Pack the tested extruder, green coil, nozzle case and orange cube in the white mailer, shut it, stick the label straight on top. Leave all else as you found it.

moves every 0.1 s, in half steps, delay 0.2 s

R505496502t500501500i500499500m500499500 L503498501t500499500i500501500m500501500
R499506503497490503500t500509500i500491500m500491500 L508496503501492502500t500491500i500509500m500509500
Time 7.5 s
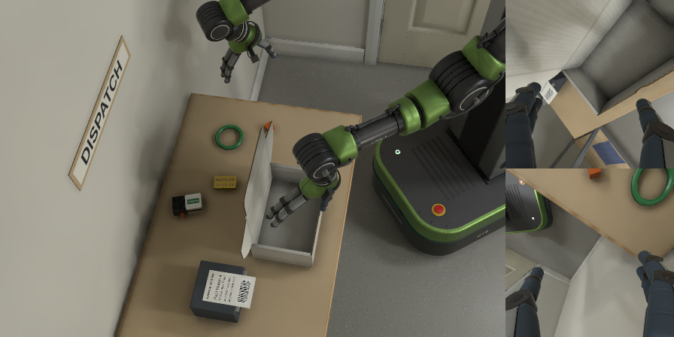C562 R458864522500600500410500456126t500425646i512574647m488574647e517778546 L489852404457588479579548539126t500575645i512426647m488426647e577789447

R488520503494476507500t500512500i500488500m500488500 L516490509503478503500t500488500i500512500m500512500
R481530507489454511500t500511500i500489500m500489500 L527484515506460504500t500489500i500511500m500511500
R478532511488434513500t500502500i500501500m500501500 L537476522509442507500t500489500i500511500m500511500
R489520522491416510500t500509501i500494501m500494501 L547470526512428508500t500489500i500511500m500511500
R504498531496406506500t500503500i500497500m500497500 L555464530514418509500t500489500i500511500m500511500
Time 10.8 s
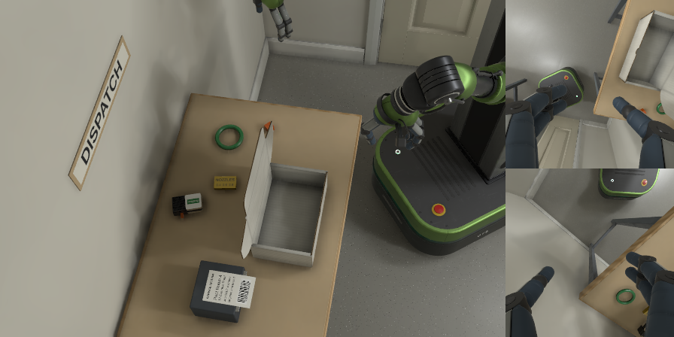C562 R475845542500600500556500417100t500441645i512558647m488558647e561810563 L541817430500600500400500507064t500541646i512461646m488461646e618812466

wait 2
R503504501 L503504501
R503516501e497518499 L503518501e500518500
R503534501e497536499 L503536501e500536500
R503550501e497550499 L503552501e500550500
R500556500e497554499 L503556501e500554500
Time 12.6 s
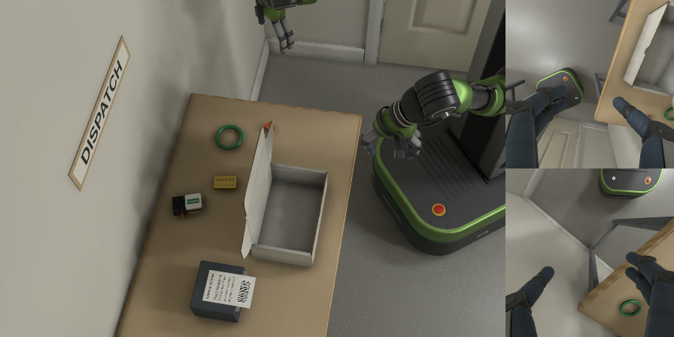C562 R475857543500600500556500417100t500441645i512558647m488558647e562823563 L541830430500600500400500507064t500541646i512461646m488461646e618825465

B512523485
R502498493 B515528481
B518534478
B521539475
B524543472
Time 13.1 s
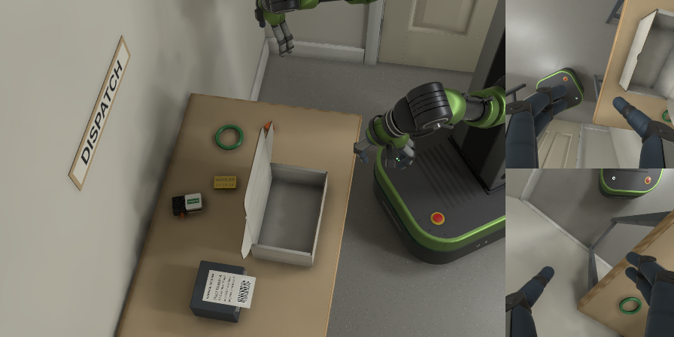C562 R475857538500600500552500415100t500441645i512558647m488558647e562823552 L535830422500600500401500512064t500541646i512461646m488461646e613825451

B526547469
B528551467
B530554465
B532557463
B533560461
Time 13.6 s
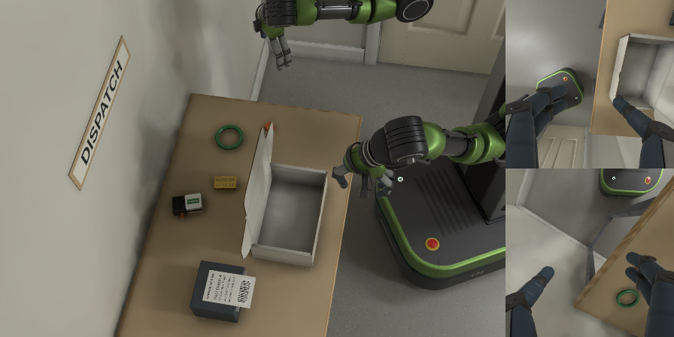C562 R474857525500600500541500409100t500441645i512558647m488558647e563823529 L519830403500600500403500525064t500541646i512461646m488461646e601825423

B534561459
B535562458
B536563458
B535564459
B535563459
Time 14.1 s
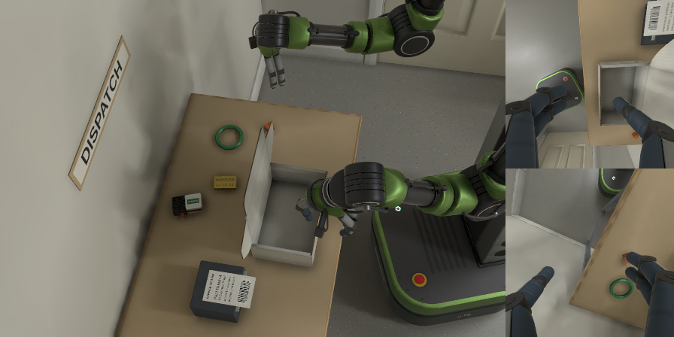C562 R472857512500600500527500404100t500441645i512558647m488558647e559823501 L499830384500600500407500538064t500541646i512461646m488461646e581825390

B535562459
B534560460
B532558462
B530555464
B529552466
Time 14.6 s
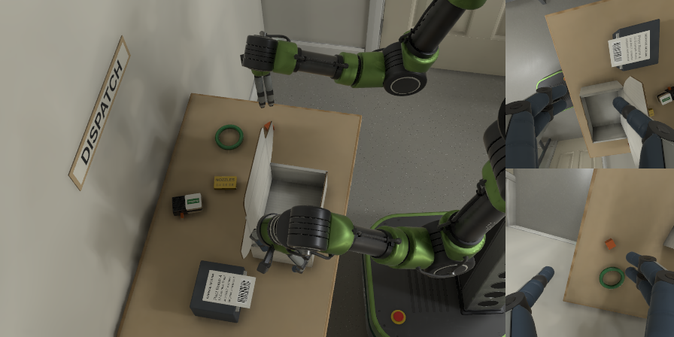C562 R466857497500600500512500401100t500441645i512558647m488558647e551823474 L473830367500600500414500552064t500541646i512461646m488461646e556825361

B527548469
B524544471
B521539474
B519535477
B516530481
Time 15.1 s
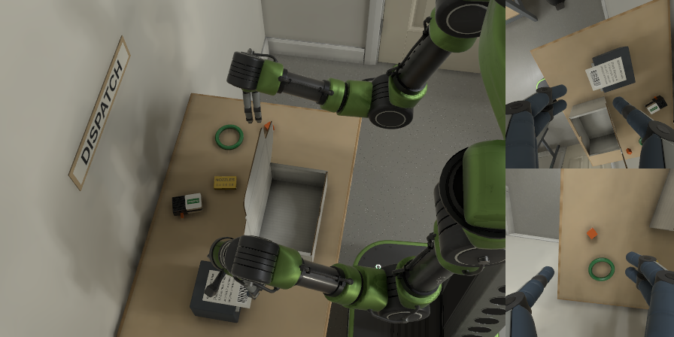C562 R460857487500600500500500400100t500441645i512558647m488558647e543823454 L452830357500600500421500562064t500541646i512461646m488461646e534825342

B512524484
B509518488
B506512492
B503506496
hold
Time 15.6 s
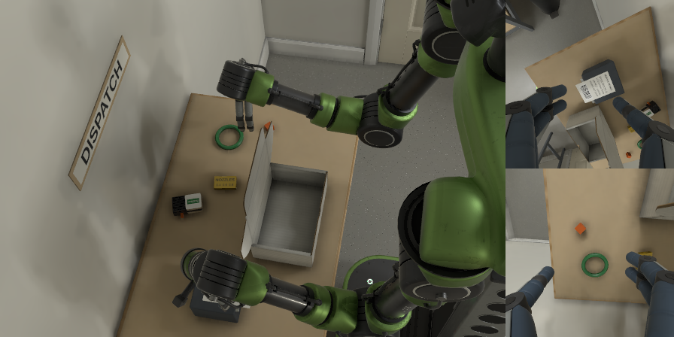C562 R457857482500600500494500400100t500441645i512558647m488558647e538823445 L441830352500600500425500566064t500541646i512461646m488461646e523825333

hold
hold
hold
hold
hold
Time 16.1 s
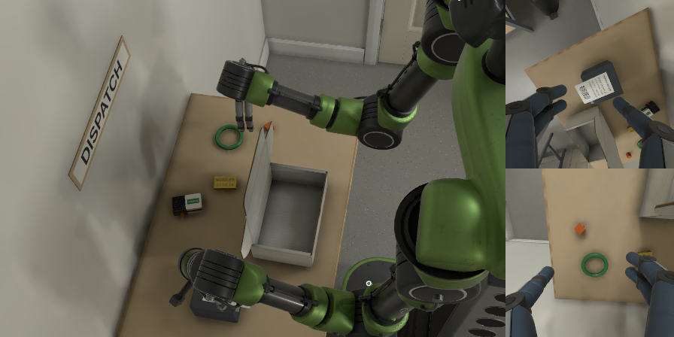C562 R457857482500600500494500400100t500441645i512558647m488558647e538823445 L440830353500600500426500567064t500541646i512461646m488461646e523825333

hold
hold
R501500502
R487512505496500501500
R470524510493500505500
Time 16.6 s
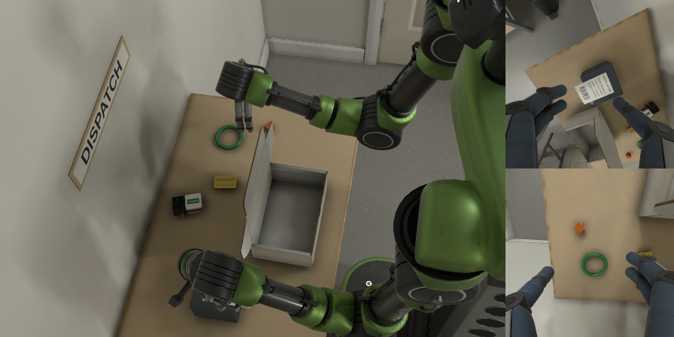C562 R457857482500600500494500400100t500441645i512558647m488558647e538823445 L440830353500600500426500567064t500541646i512461646m488461646e523825333

R451542517486500508500
R436556519481502512500
R432566503493502505500
R437568482509500496500
R455568475516500491500
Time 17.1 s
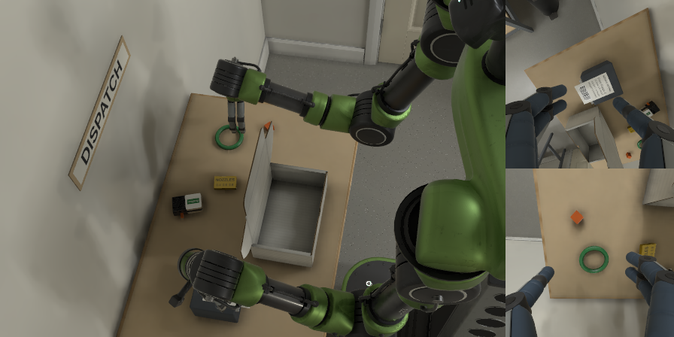C562 R449864484496600493493492401100t500441645i512558647m488558647e531820448 L440830353500600500426500567064t500541646i512461646m488461646e523825333

R477562479
R492544490507500497500
hold
hold
hold
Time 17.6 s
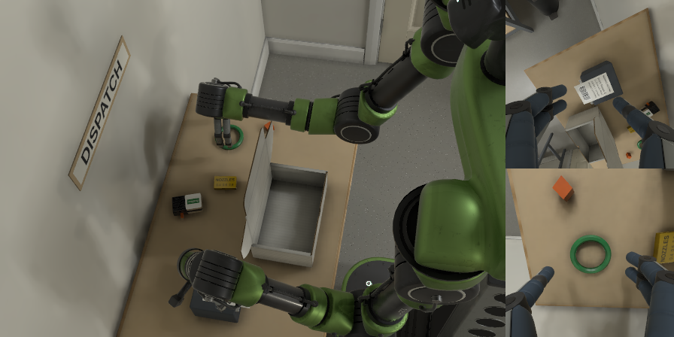C562 R441877481500600500493500400100t500441645i512558647m488558647e525818447 L440830353500600500426500567064t500541646i512461646m488461646e523825333

hold
hold
R502520499t500503501i500499500m500499500
R504540499t500507501i500496500m500496500
R504556499t500503500i500499500m500499500
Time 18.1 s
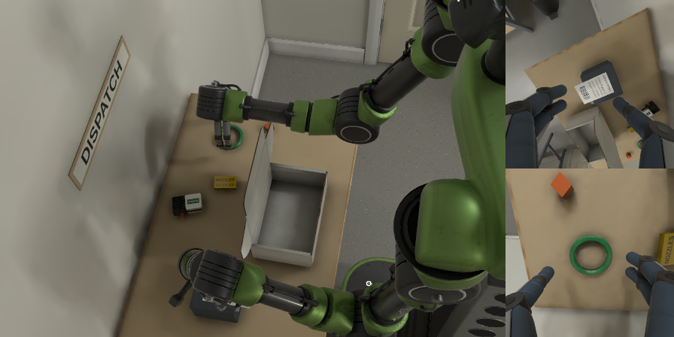C562 R441878481500600500493500400099t500441645i512558647m488558647e525818447 L440830353500600500426500567064t500541646i512461646m488461646e523825333

R502556499t500506500i500496500m500496500
R502542499i500496500m500496500
R502528499
Rt500504500i500496500m500496500
Rt500504500i500496500m500496500
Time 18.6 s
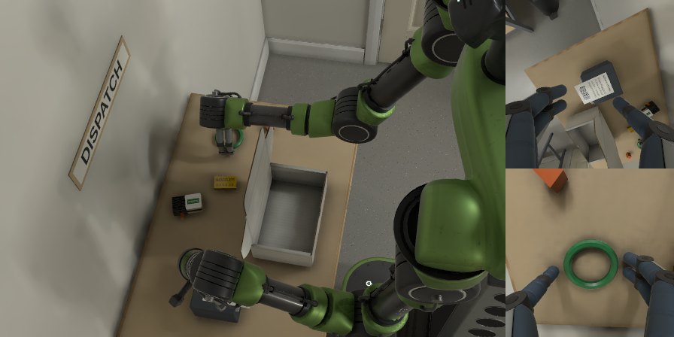C562 R441888481500600500493500400087t500449646i512553647m488553647e524817447 L440830353500600500426500567064t500541646i512461646m488461646e523825333

Ri500495500m500495500
Rt500504500m500495500
Rt500504500i500495500m500495500
Rt500504500i500495500m500495500
Rt500505500i500495500m500495500
Ri500495500m500495500
Rt500500499i500494500m500494500
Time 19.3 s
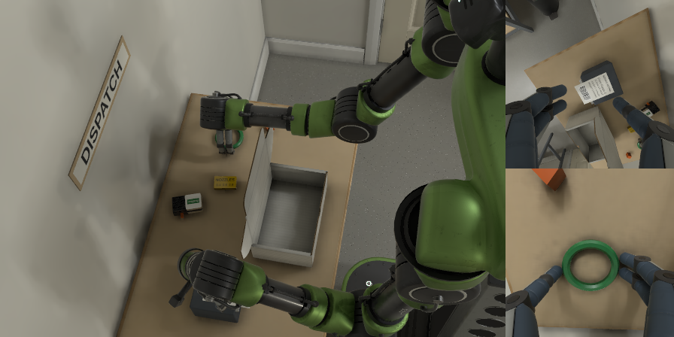C562 R441888481500600500493500400076t500454646i512547646m488547646e524817447 L440830353500600500426500567064t500541646i512461646m488461646e523825333

Rt500501500i500499500m500499500
Rt500505500i500496501m500496501
R505498502t500511499i500494500m500493500
R504476500t500513499i500491500m500491500
R505446502i500490500m500490500
R512404508497502503500t500512500i500489500m500489500
R527374515494506507500
R547356520491508510500t500512499
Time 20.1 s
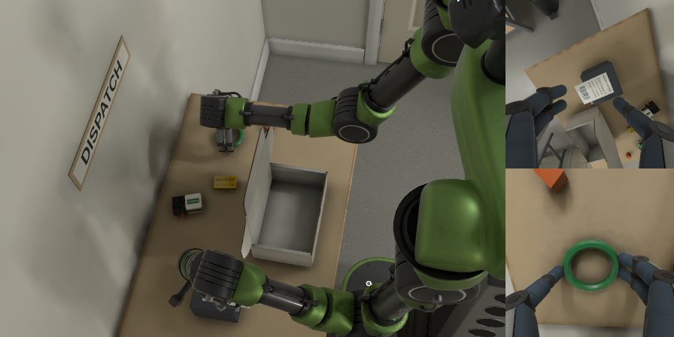C562 R442881482500600500493500400073t500456645i512546647m488546647e525818447 L440830353500600500426500567064t500541646i512461646m488461646e523825333

R566350521490506513500
R583352514493502514500
R595356505500498515500
R606362490508492514500
R612372473514488514500
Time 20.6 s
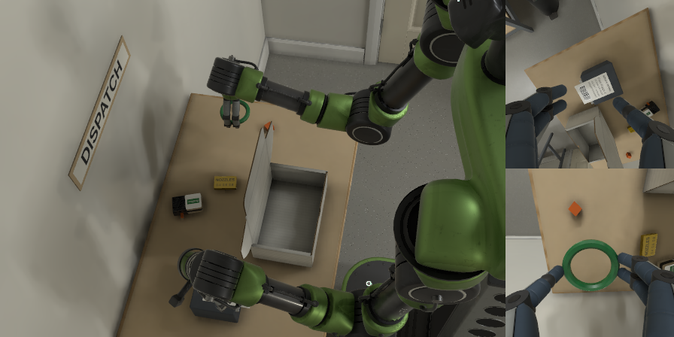C562 R452855485491599495490494401073t500456645i512546647m488546647e537822447 L440830353500600500426500567064t500541646i512461646m488461646e523825333

R618390445518486512500
R618412419517486510500
R609448390512486508500
R597482371503488507500
R582520360498488505500
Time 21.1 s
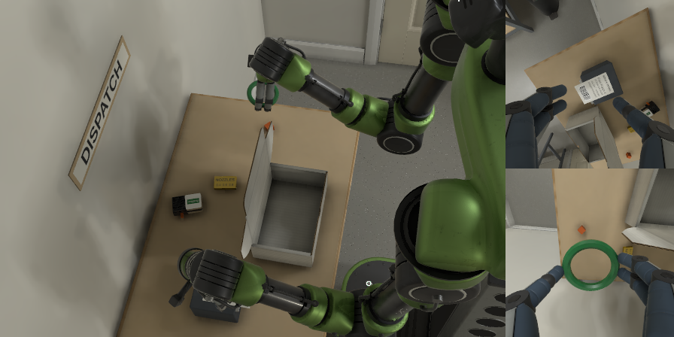C562 R476831474481598504499504400073t500456645i512546647m488546647e556826440 L440830353500600500426500567064t500541646i512461646m488461646e523825333

R568548357492486501500
R549572358492482497500
R531590361494478490500
R510604367497472486500
R490614373500466483500
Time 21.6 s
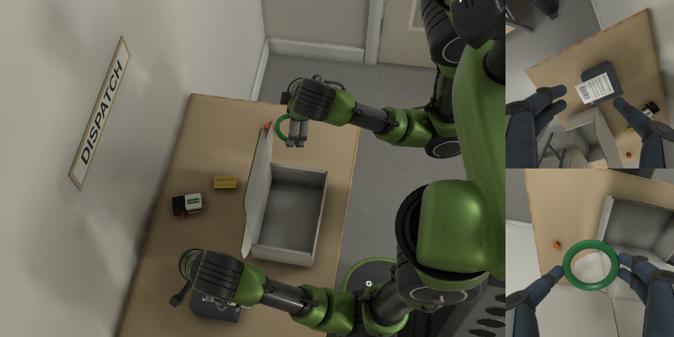C562 R488838448480598500508502400073t500456645i512546647m488546647e576826441 L440830353500600500426500567064t500541646i512461646m488461646e522825333

R475620377502460482500
R465622378503456481500
R463624386505456481500
R464624394506458483500
R475620420504468488500
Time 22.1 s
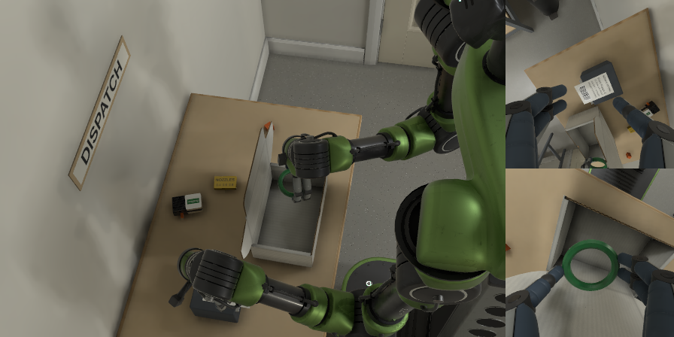C562 R484864421494600499535501406073t500456645i512546647m488546647e570826442 L440830353500600500426500567064t500541646i512461646m488461646e522825333

R486610448502478493500
R494592474
R500570489499494498500
R501542497
hold
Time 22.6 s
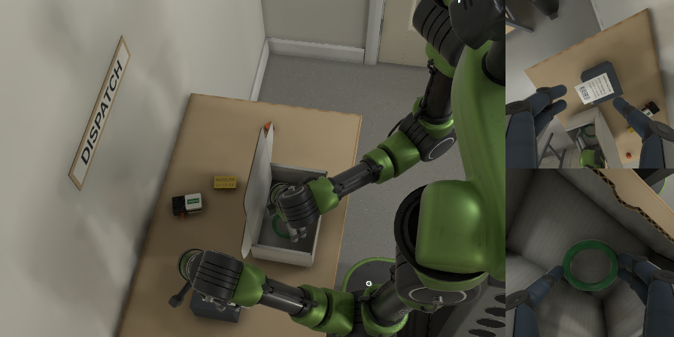C562 R480883410500600500549500413073t500456645i512546647m488546647e563826439 L440830353500600500426500567064t500541646i512461646m488461646e523825333

hold
R502502499
hold
hold
Rt500506500i500495500m500495500
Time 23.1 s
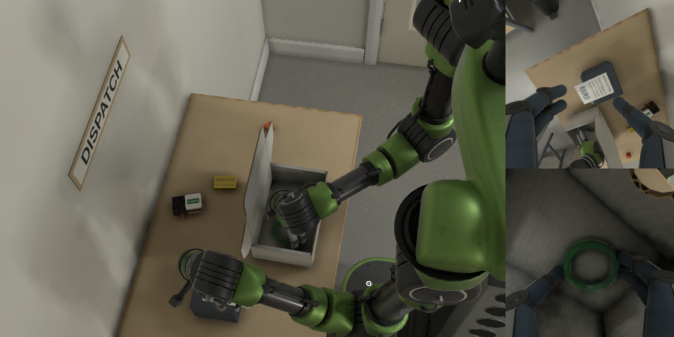C562 R480887410500600500549500413074t500455645i512546647m488546647e563826439 L440830353500600500426500567064t500541646i512461646m488461646e523825333

Rt500501500i500500501m500500501
Rt500499500i500502500m500502500
Rt500497500i500503500m500503500
Rt500496500i500504500m500504500
Rt500492500i500506500m500506500
Rt500494500m500507500
Rm500506499
Ri500501499m500505499
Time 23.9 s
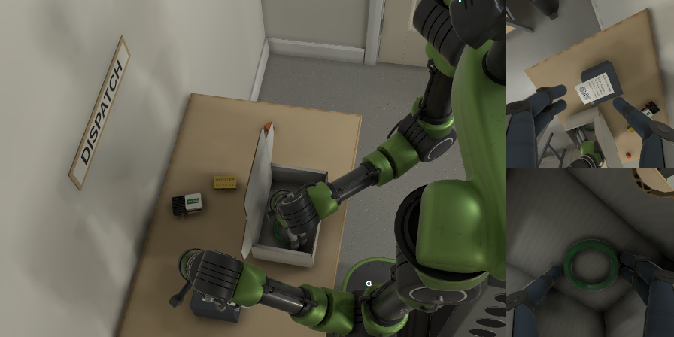C562 R480887410500600500549500413085t500449645i512552647m488551647e563826439 L440830353500600500426500567064t500541646i512461646m488461646e523825333

Rm500501499
Ri500499500m500497500
hold
R503484501i500499500
R503458501
R504426499494504502500
R504394494487512505500
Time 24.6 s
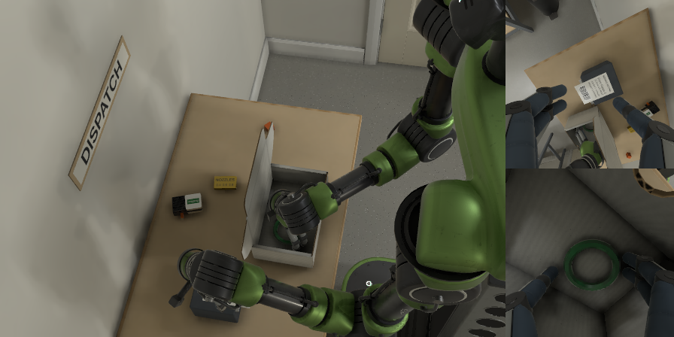C562 R480885410500600500549500413089t500447645i512552647m488553646e563826439 L440830353500600500426500567064t500541646i512461646m488461646e523825333

R506384487472528511500t500509500i500491500m500491500
R507388480455544516500t500512500i500488500m500487500
R507400474444556520500t500512500i500488500m500488500
R502406467435564521500t500502500i500498500m500498500
R497408465435568520500t500506500i500495500m500496500
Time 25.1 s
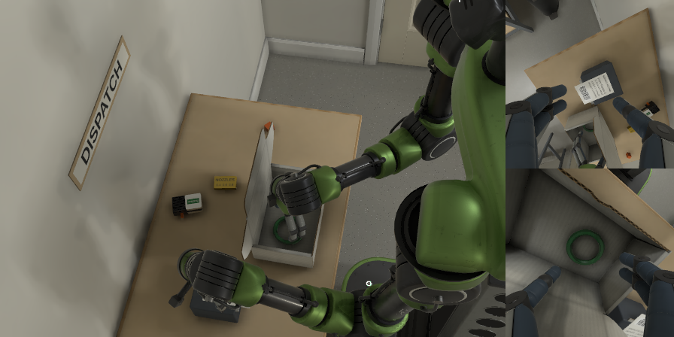C562 R480866407492598484535487407071t500456645i512544646m488544646e566826440 L440830353500600500426500567064t500541646i512461646m488461646e523825333

R490406463434570518500t500501500i500499500m500499500
R483404464433570516500t500506500i500496500m500495500
R474404463433572511500t500502500i500497500m500497500
R466406462435572509500t500504500i500497500m500497500
R454408460435574504500t500499500
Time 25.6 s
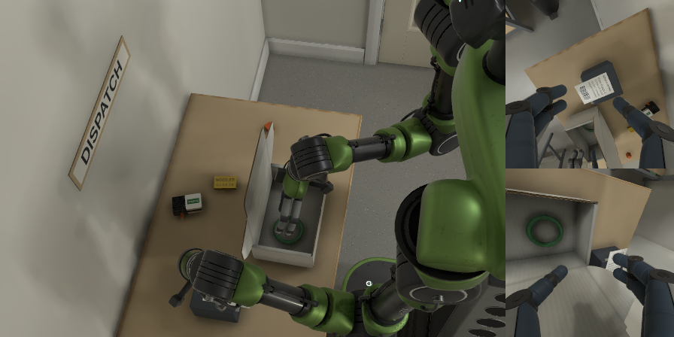C562 R478847399463580452495447415061t500462645i512539646m488539646e571826442 L440830353500600500426500567064t500541646i512461646m488461646e522825333

R444414458435574498500t500499500
R435420455435576494500t500499500
R429428457437576486500
R425436459438574479500
R423446464440574472500
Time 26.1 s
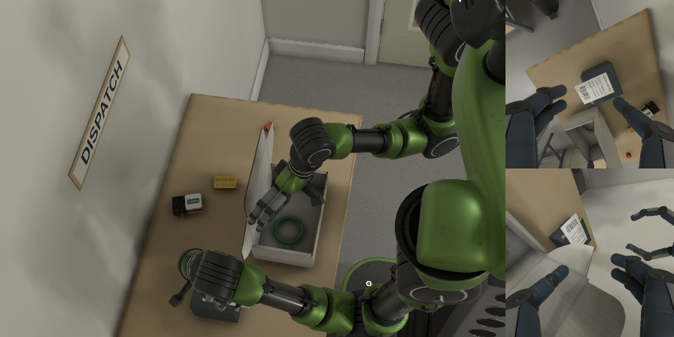C562 R466829390435556449461417459058t500462645i512537647m488537646e564826439 L440830353500600500426500567064t500541646i512461646m488461646e522825333

R422456471444572466500
R423466485445570459500
R425476502447568454500
R430486525448568450500
R436494551451566446500
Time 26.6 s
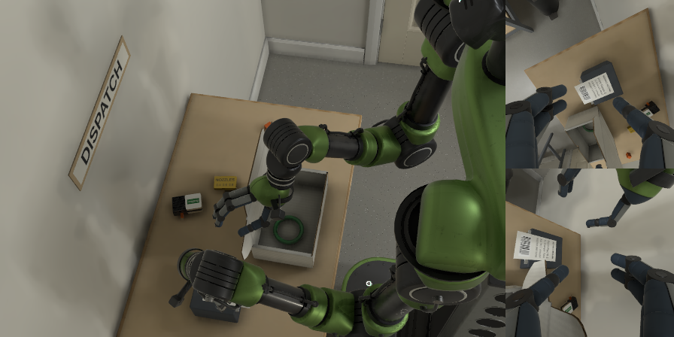C562 R448819385424555465436427525058t500462645i512537647m488537647e546825433 L440830353500600500426500567064t500541646i512461646m488461646e523825333

R441504579452564444500
R449514604453564441500
R455528625457564440500
R463540640460564438500
R471558645466562440500
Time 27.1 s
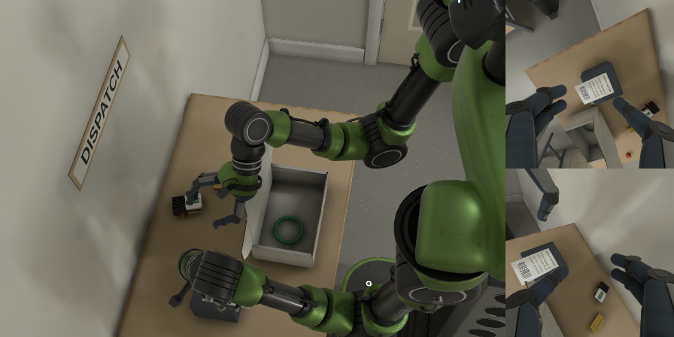C562 R437820398434571476437465569058t500462645i512537647m488537647e533821435 L440830352500600500426500567064t500541646i512461646m488461646e523825333

R481578643472562440500
R490596631483558442500
R500614618492556441500
R508628602501552444500
R518638588508548445500
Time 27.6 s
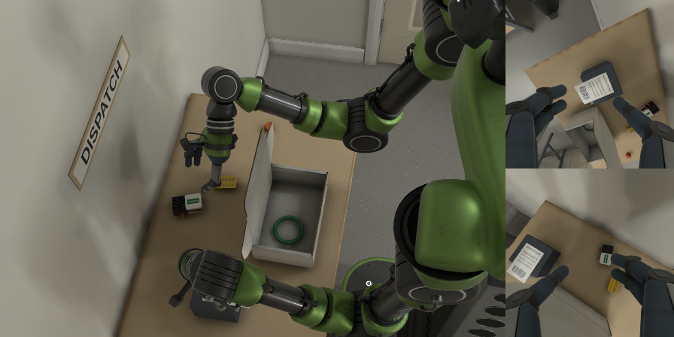C562 R432837428463592483471506595058t500462645i512537647m488537647e528819444 L440830353500600500426500567064t500541646i512461646m488461646e523825333

R524642572512540450500
R532644558516532455500
R531632541516524464500
R524614527513516478500
R517582515508508488500
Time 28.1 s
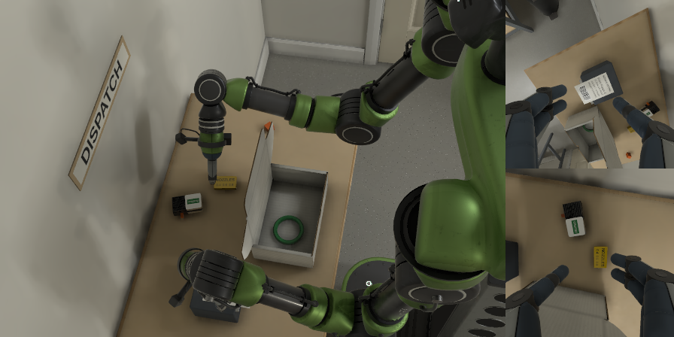C562 R437864443492600495499505600058t500462645i512537647m488537647e525818447 L440830353500600500426500567064t500541646i512461646m488461646e523825333

hold
R505518502
hold
hold
hold
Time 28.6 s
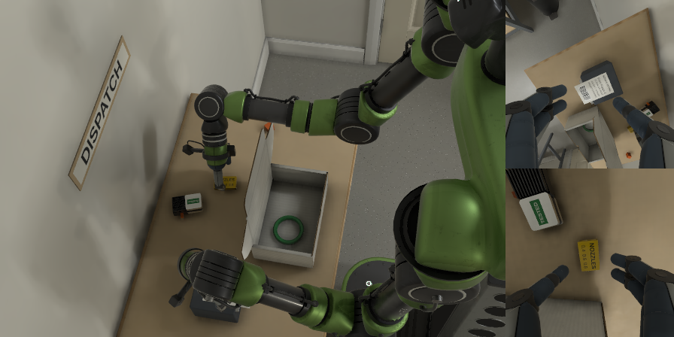C562 R439877445500600500504500600058t500462645i512537647m488537647e525818447 L440830353500600500426500567064t500541646i512461646m488461646e523825333

R502520499 L495510521503506501500
R502542499t500504500i500497500m500497500 L490520540504512500500
R504556499t500502500i500498500m500498500 L482530559504518500500
R502556499t500504500i500497500m500497500 L479534566504520500500
R502544499t500503500i500497500m500497500 L479536571505520502500
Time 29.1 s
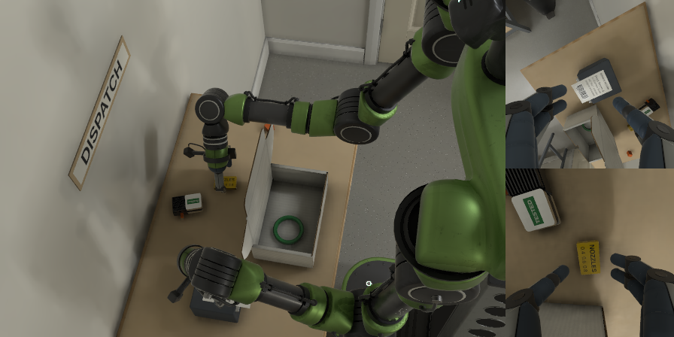C562 R439882445500600500504500600054t500464645i512535647m488536647e525818447 L439832358500600502429499571064t500541646i512461646m488461646e522825334

R502528499t500505500i500495500m500495500 L479538571505520502500
Rt500505500i500495500m500495500 L479536571505522502500
R504504499t500505500i500495500m500495500 L479536573505522502500
Rt500505500i500495500m500495500 L481538572505522502500
Rt500505500i500495500m500495500 L484538573507520502500
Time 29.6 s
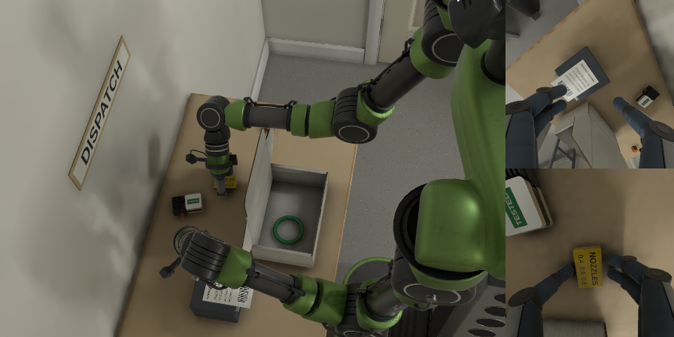C562 R439888445500600500504500600044t500470646i512530647m488531647e524817447 L434840372500600504441496580064t500541646i512461646m488461646e519824337

Rt500505500i500495500m500495500 L486538572508520503500
Rt500505500i500495500m500495500 L488540572510520503500
Rt500505500i500495500m500495500 L489540571510520503500
Rt500501500i500499500m500495500 L489540571510518503500
Rt500503499i500498499m500498499 L488540572510518504500
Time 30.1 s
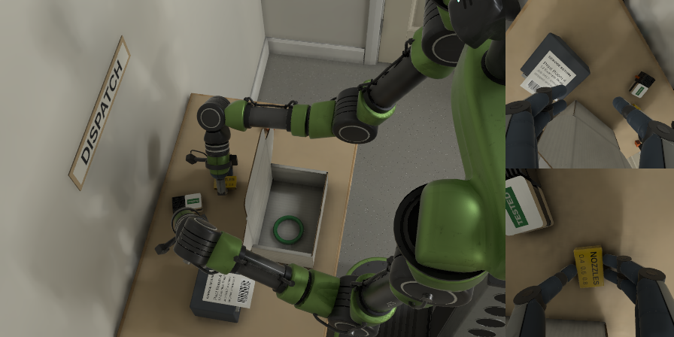C562 R439888445500600500504500600034t500474646i512525647m488525647e524817447 L430848387500600509453492588064t500541646i512461646m488461646e516823340

R503498501t500508497i500495498m500496498 L486540572509518505500
R503476501t500512496i500492498m500493498 L484540573508518503500
R506446504502504499500i500492498m500492498 L481536572506518504500
R515416526502516499500 L479534571503518503500
R531398552504532500500i500491498 L477532572501516504500
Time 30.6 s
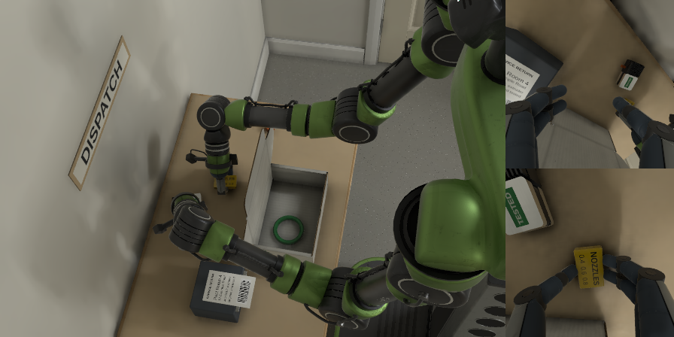C562 R439885445500600500504500600032t500476645i512525646m488525646e525818447 L427857402499599515465486592064t500541646i512461646m488461646e512821344

R554394582504550500500 L475530572501516504500
R573398598506560500500 L473528573500518504500
R591404604505566502500 L473526573500518504500
R603408601506564504500 L473528573497518503500
R612412593506560504500 L477532572497518503500
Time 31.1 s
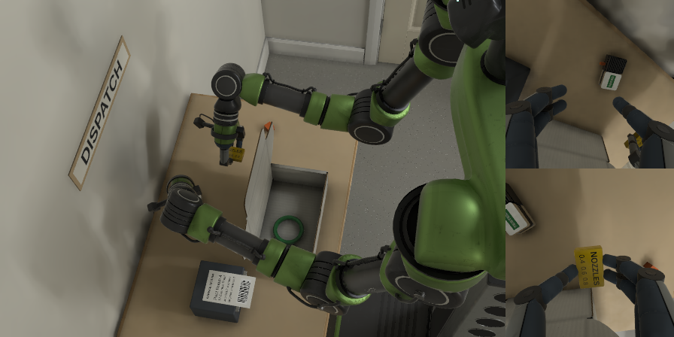C562 R450865461500600503536497593031t500476645i512524646m488525646e537822448 L421863417499599515477485596064t500541646i512461646m488461646e503816351

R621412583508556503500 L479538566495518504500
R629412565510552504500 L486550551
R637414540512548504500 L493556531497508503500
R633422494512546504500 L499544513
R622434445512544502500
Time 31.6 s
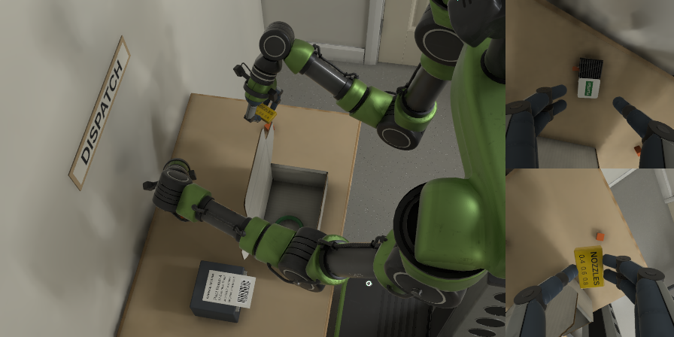C562 R474847477498600509569495573031t500476645i512524646m488525646e555826444 L417872429499599512487488598064t500541646i512461646m488461646e494808360

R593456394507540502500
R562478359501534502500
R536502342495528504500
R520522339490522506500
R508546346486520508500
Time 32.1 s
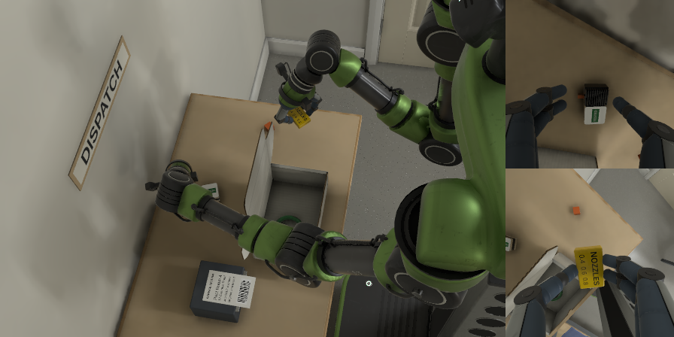C562 R491840454499599513587495550031t500476645i512524646m488525646e578825434 L417875430498599512488488599064t500541646i512461646m488461646e493808361

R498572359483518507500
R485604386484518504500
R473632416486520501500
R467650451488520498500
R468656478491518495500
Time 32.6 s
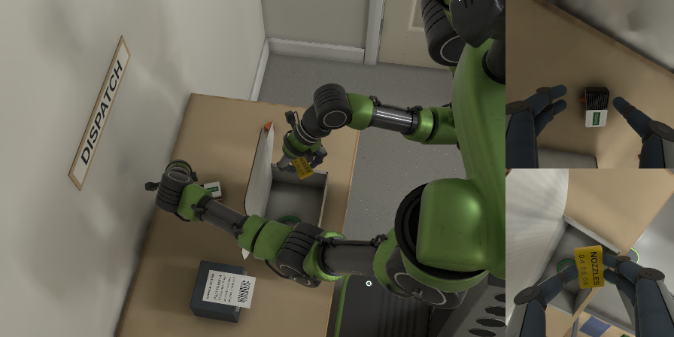C562 R489858430497600503593501538031t500476645i512524646m488525646e590823441 L417875430498599512488488599064t500541646i512461646m488461646e493808361

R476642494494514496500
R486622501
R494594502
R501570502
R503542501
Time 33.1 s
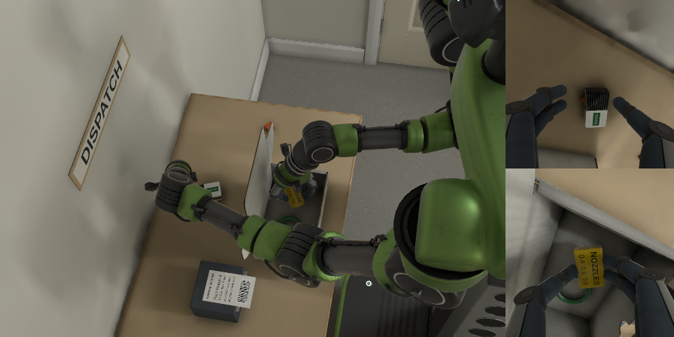C562 R485883429500600500595500530031t500476645i512524646m488525646e588823441 L417876430498599512488488599064t500541646i512461646m488461646e493808361

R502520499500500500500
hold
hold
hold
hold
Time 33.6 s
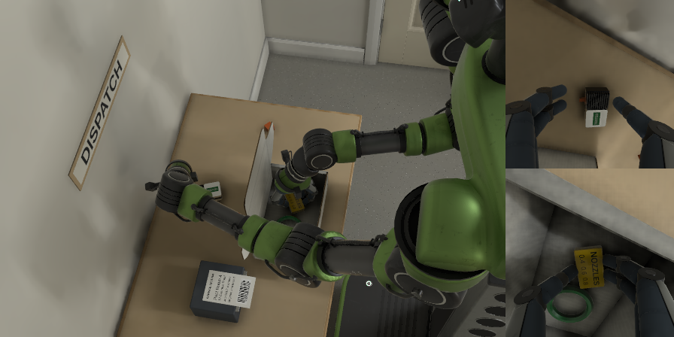C562 R485887429500600500595500530031t500476645i512524646m488525646e588823441 L417876430498599512488488599064t500541646i512461646m488461646e493808361

hold
Rt500505499i500495499m500496499 L508488482509498496500t500495500i500505500m500505500
Rt500499500i500499500m500499500 L513478463517492495500
Rt500498500i500502500m500502500 L516460442526480500500t500495500i500505500m500505500
R502496499t500498500i500503500m500503500 L517444429532468509500t500498500i500501500m500501500
R502474499t500497500i500504500m500504500 L516432421536460514500t500495499i500504500m500504500
R502446499t500495500i500505500m500505500 L513424419537456518500t500498500i500502500m500502500
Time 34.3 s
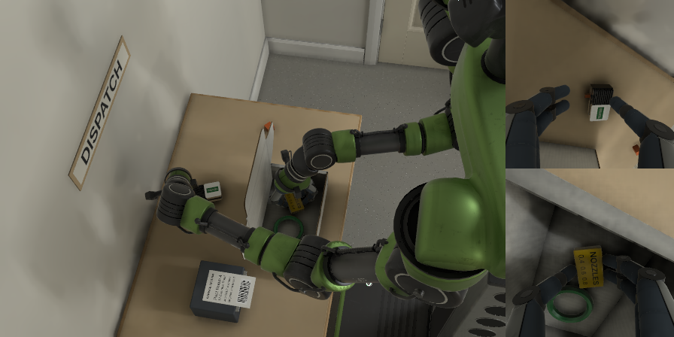C562 R485887429500600500595500530036t500474645i512526647m488526646e588823441 L419870423497597523479477595054t500536646i512465647m488465647e501815353

R504410500m500503500 L510428427534460515500t500494499i500505499m500505499
R510384504501496497500t500496500i500503500m500503500 L509440441529466512500t500500501i500501500m500501500
R526368518506488493500t500489500i500510500m500510500 L504460462518478508500t500501500
R544366534508480488500 Li500498500m500498500
R559380563510470481500 Li500499500m500499500
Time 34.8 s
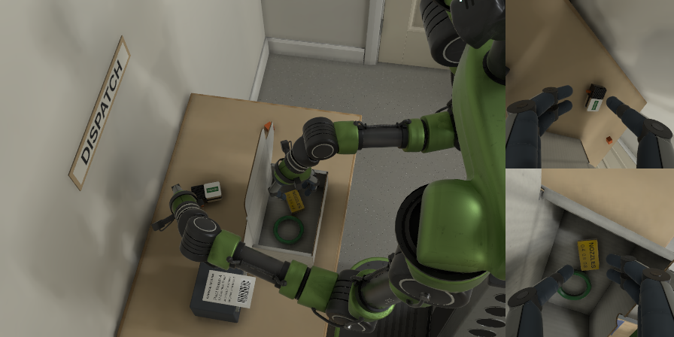C562 R486870430501600501595499532049t500467645i512532647m488532646e588823441 L420858410480589541460455579048t500533646i512468646m488468646e518823340

R563402589508464477500
R552438619504460477500
R535472641496458480500
R514502654489458487500
R496520659482460498500
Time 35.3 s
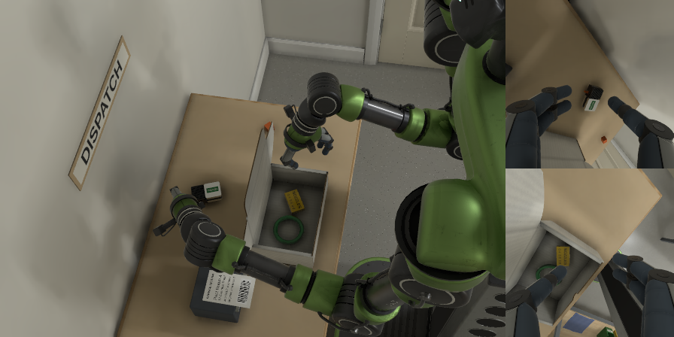C562 R497852448513599506584486553064t500459645i512540647m488540646e583824434 L420857409478588542459453578050t500534645i512467646m488467646e519823340

R473532655478462511500
R452538644474464521500
R417538606475466525500
R387534562478468526500 L504498499
R367528507484468524500
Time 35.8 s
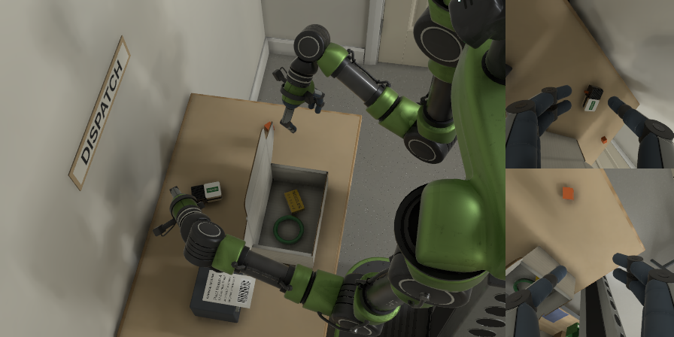C562 R490858477506600494567500575064t500459645i512540647m488540646e562826440 L420857409478588541459453578050t500534645i512467646m488467646e519823340

R359522465488466520500
R361518432493464516500
R365514414497460514500
R372514400501454514500
R379514391505448517500
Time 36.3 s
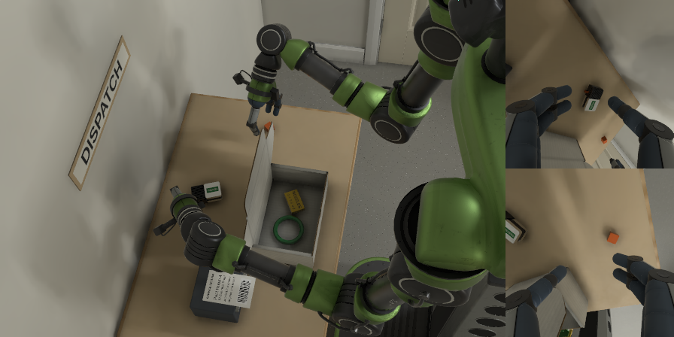C562 R462863472497599485545515588064t500459645i512540647m488540646e545824451 L420857409478588541459453578050t500534645i512467646m488467646e519824340

R385514384506442519500
R392516379506436521500
R403520379507434523500
R418530386504436522500
R444544413503450518500
